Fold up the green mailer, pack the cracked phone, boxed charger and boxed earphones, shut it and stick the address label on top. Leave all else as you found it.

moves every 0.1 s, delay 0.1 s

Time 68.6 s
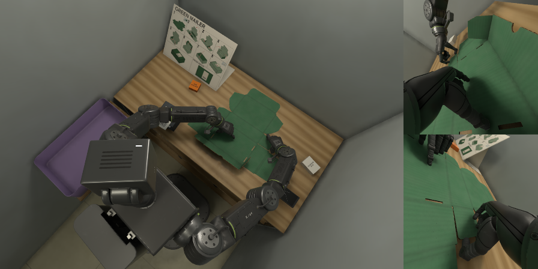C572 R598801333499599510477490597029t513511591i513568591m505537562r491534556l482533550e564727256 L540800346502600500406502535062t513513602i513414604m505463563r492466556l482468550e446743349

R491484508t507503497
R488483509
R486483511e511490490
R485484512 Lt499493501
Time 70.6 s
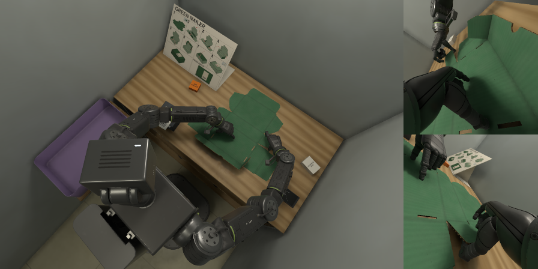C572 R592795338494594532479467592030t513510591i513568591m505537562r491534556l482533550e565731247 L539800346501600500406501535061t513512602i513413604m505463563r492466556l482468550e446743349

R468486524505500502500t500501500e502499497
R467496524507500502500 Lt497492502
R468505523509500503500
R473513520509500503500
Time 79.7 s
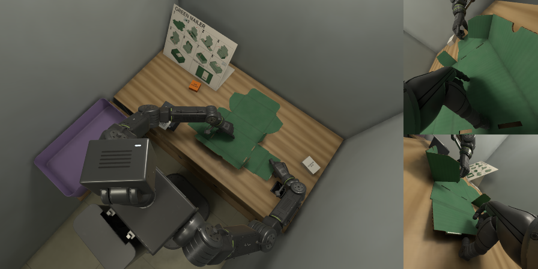C572 R597801302489595530466468588029t513511591i513568591m505537562r491534556l482533550e561741224 L540800346502600500406501534061t513512602i514413605m505463563r492466556l482468550e446743349

R485477510493497497500
R486467510493498497500e511486482 Li504513503
R484461512494499498500
R482459514495499499500 Li503512503
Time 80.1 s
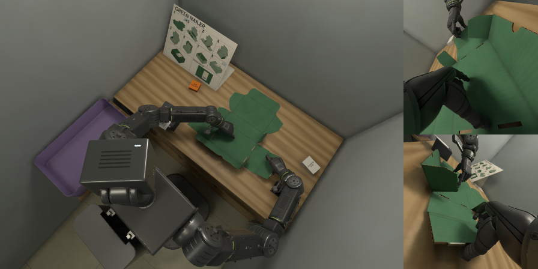C572 R592791305492597522462477590030t513510591i513568591m505537562r491534556l482533550e564737218 L540800346502600500406501534061t513512602i514413605m505463563r492466556l482468550e446743349

R478461517
R475464519
R473468521t500501499
R470473523502500501500
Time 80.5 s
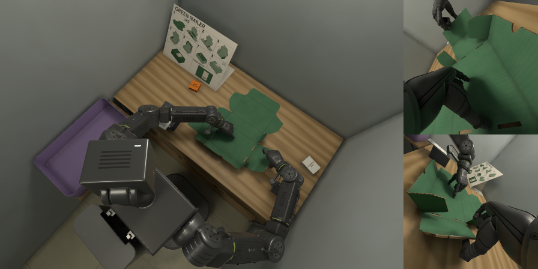C572 R584778311492598519462479590030t512510591i513568591m505537562r491534556l482533550e567734217 L539800346501600500406501535061t512512602i513413605m505463563r492466556l482468550e446743349

R467478525503500502500
R466482527504500502500
R464488528504500502500
R464494529504500502500t501500500
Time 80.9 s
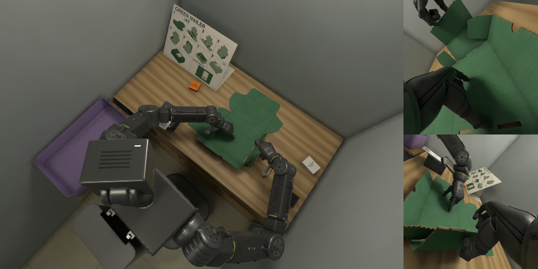C572 R572772319491597523462475589029t512511590i513568591m505537562r491534556l482533550e566735220 L539800346501600500406501535061t512512602i513413604m505463563r492466556l482468550e446743349

R463501529504500502500 Lt497493501
R464508528505500502500
R468515524505500502500
R474520520505500502500t501499500
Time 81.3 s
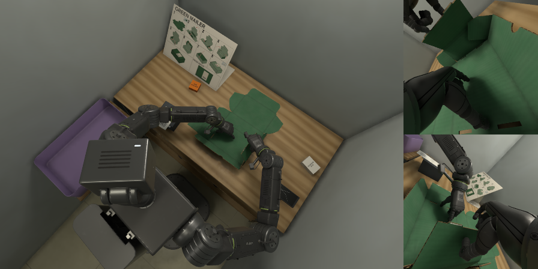C572 R560773329489595528463470588029t513511590i513568591m505537562r491534556l482533550e563739225 L539800346501600500406501535061t512512602i513413604m505463563r492466556l482468550e446743349

R486517511
R499509501
R515500490499500500500
R528493480497500499500
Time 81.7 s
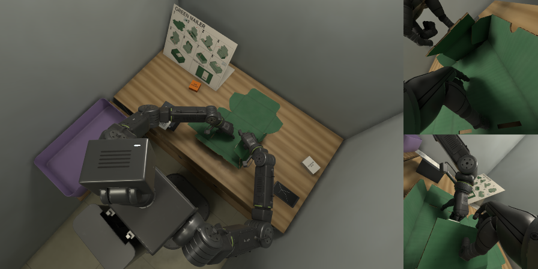C572 R557777330488595530463468587029t513511591i513568591m505537562r491534556l482533550e561741226 L539800346501600500406501535061t512512602i513413604m505463563r492466556l482468550e446743349

R538489473496500499500 Li503513503
R543488469496500498500
R543488470495502498500e516480481
R540487473494504498500t499500500
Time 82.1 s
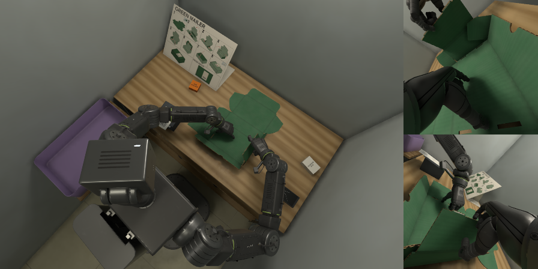C572 R571773320490596526463472589030t514510591i513568591m505537562r491534556l482533550e565736219 L539800346501600500406501535061t512512602i513413604m505463563r492466556l482468550e446743349

R531486481494506498500
R520484491495508499500
R511486498496508499500
hold
